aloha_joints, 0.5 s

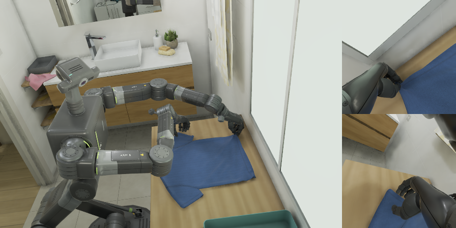R joints 82 -3 -85 87 56 -63 33, 433 210 40, 0 -1 -100, 52 85 0, 34, tips 15 23 124, 21 72 125, 4 72 125, -13 72 122, -28 74 109. L joints 90 19 -92 52 63 -54 43, 726 152 26, 0 0 -100, -100 -1 0, 0, tips 9 -49 121, 18 -55 126, 2 -57 127, -12 -47 122, -28 -50 109. Torso joints 220. Base. Camera 483 -994 961, -5 83 -55, 99 -3 -14
[1.569, 0.334, -1.597, 0.906, 1.098, -0.940, 0.752, 0.00, 0.009, -0.049, 0.121, 0.018, -0.055, 0.126, 0.002, -0.057, 0.127, -0.012, -0.047, 0.122, -0.028, -0.050, 0.109, 1.436, -0.049, -1.483, 1.510, 0.974, -1.102, 0.578, 0.35, 0.015, 0.023, 0.124, 0.021, 0.072, 0.125, 0.004, 0.072, 0.125, -0.013, 0.072, 0.122, -0.028, 0.074, 0.109, 0.220, 0.000, 0.000, 0.000]

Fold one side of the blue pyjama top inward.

[1.569, 0.333, -1.597, 0.906, 1.098, -0.939, 0.752, 0.00, 0.019, -0.070, 0.109, 0.020, -0.035, 0.117, 0.005, -0.045, 0.121, -0.012, -0.047, 0.122, -0.028, -0.050, 0.109, 1.429, -0.062, -1.488, 1.493, 0.967, -1.092, 0.573, 0.35, 0.015, 0.022, 0.124, 0.021, 0.071, 0.125, 0.004, 0.072, 0.125, -0.013, 0.072, 0.122, -0.028, 0.074, 0.109, 0.220, 0.000, 0.000, 0.000]
